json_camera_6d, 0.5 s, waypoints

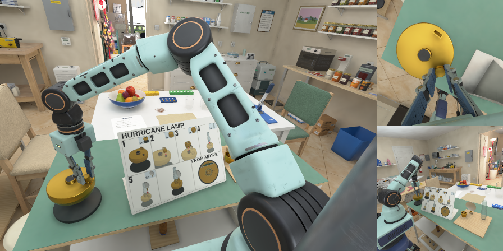R -344 165 619, -8 85 52, 44 -43 78, 24. Base. Camera 635, 8 -86 -51
{"arm": {"position": [-0.344, 0.165, 0.619], "rotation": [-0.893, -0.291, 0.344, 0.444, -0.434, 0.784], "gripper": 0.024}, "base": [0.000, 0.000, 0.000]}

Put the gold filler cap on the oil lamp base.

{"arm": {"position": [-0.344, 0.167, 0.620], "rotation": [-0.815, -0.353, 0.460, 0.575, -0.385, 0.722], "gripper": 0.000}, "base": [0.000, 0.000, 0.000]}
